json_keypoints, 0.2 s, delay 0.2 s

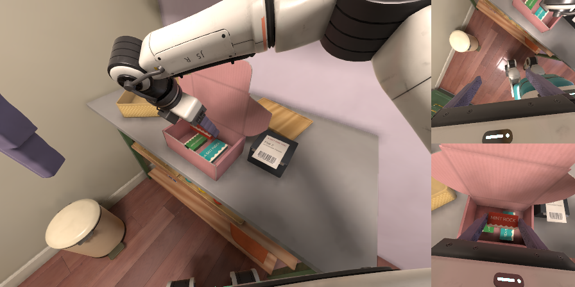R 515 -11 126, 37 -40 -84, -72 -69 1, 87. L 260 220 311, 0 0 -100, 0 -100 0, 128. Base. Camera 150 -9 436, 68 -8 -73, -11 -99 0
{"right": {"points": [470.6, 36.9, 227.0, 554.0, 26.6, 126.0, 476.9, -47.8, 126.8]}, "left": {"points": [260.3, 220.1, 430.9, 260.4, 146.2, 310.8, 260.3, 294.2, 310.9]}, "base": [0.0, 0.0, 0.000]}

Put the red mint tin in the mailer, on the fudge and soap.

{"right": {"points": [478.0, 43.1, 216.2, 561.6, 33.6, 116.0, 487.0, -39.9, 115.4]}, "left": {"points": [260.0, 219.9, 431.0, 260.1, 145.9, 311.0, 260.0, 293.9, 311.0]}}
